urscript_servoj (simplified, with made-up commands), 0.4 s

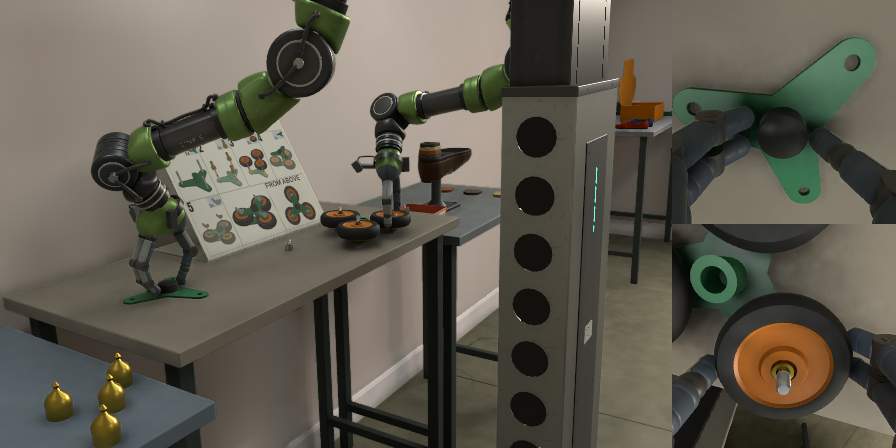R joints -4 -17 95 37 -94 66, 306 -138 42, 0 -1 -100, 43 -90 1, 86, tips 0 -53 145, 12 50 147, -12 50 147. L joints 33 15 56 29 -99 46, 448 396 23, 0 0 -100, -16 -99 0, 40, tips 0 27 145, 12 -29 147, -12 -31 147. Torso joints 820. Base. Camera -470 1143 398, 57 -79 -24, -81 -58 -4
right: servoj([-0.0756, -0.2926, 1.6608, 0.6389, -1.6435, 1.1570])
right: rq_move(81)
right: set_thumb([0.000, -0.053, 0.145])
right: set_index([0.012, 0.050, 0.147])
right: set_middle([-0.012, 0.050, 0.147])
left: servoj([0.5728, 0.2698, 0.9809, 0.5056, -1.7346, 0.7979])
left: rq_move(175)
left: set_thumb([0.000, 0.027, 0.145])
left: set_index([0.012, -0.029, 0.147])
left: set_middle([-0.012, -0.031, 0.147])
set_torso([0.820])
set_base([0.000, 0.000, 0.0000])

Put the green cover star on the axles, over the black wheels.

right: rq_move(111)
right: set_thumb([0.000, -0.039, 0.146])
right: set_index([0.012, 0.037, 0.147])
right: set_middle([-0.012, 0.039, 0.147])
left: rq_move(198)
left: set_thumb([0.000, 0.024, 0.145])
left: set_index([0.012, -0.021, 0.147])
left: set_middle([-0.012, -0.022, 0.147])
set_base([0.000, 0.000, -0.0001])
